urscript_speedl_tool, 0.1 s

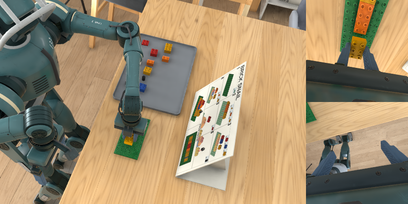R -206 915 438, 0 100 0, -28 0 -96, 110. L 9 1176 679, 0 100 1, 97 0 -26, 30. Base. Camera 1241, 7 81 58, 100 -8 0

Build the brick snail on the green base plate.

speedl(in_tool([0.000, 0.000, 0.000, 0.00, 0.00, 0.00]), a=5) # right
rq_move(0) # right
speedl(in_tool([0.001, 0.001, 0.020, 0.00, 0.00, 0.00]), a=5) # left
rq_move(255) # left
set_base([0.000, 0.000, 0.00])
